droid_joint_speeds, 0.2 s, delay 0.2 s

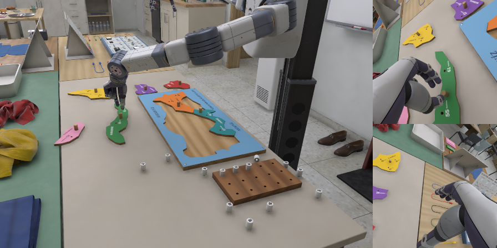R joints 98 77 -71 115 -100 84 -143, 500 -361 368, 0 0 -100, 100 0 0, 96, tips 15 -12 123, 21 106 124, 4 106 125, -13 107 122, -28 104 102. L joints 78 39 -97 68 114 -44 -46, 649 182 67, -1 0 -100, -47 88 0, 22, tips 15 -29 124, 24 -65 125, 6 -65 125, -10 -40 66, -21 -39 59. Torso joints 700. Base. Camera 410 1294 549, -2 -89 -46, -100 2 1

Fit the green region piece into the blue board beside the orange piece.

[-0.01, 0.00, -0.01, -0.02, 0.00, -0.01, -0.01, 0.00, 0.000, 0.000, 0.000, 0.000, 0.000, 0.000, 0.000, 0.000, 0.000, 0.000, 0.000, 0.000, 0.000, 0.000, 0.000, 0.00, -0.02, 0.00, -0.02, 0.00, -0.01, 0.00, 0.77, 0.000, 0.000, 0.000, 0.000, 0.000, 0.000, 0.000, 0.000, 0.000, 0.000, 0.000, 0.000, 0.000, 0.000, 0.000, 0.000, 0.000, 0.000, 0.00]
